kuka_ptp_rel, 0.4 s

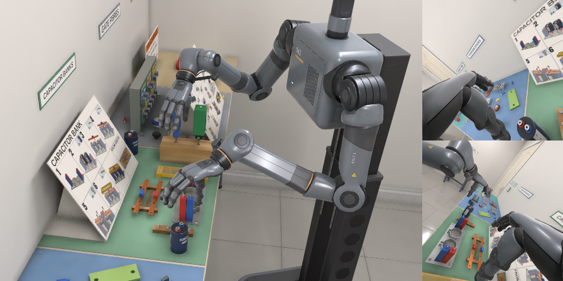R joints 7 29 -11 131 52 -80 -16, 492 -121 239, 12 17 -98, 56 80 21, 96, tips 17 -13 122, 29 106 123, 6 107 125, -18 107 121. L joints -3 14 -25 119 -33 -68 46, 548 217 192, 36 19 -91, -88 -25 -40, 96, tips 17 13 122, 29 -106 123, 6 -107 125, -18 -107 121. Torso joints 803. Base. Camera 799 1281 1056, -25 -82 -52, -97 25 6

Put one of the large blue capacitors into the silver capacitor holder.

R: PTP_REL {A1 0.11, A2 0.02, A3 0.04, A4 0.06, A5 0.04, A6 -0.12, A7 0.11}
L: PTP_REL {A1 -0.03, A2 -0.42, A3 -0.58, A4 -0.56, A5 1.71, A6 -1.23, A7 2.36}
SET_torso({t1 -1.0})
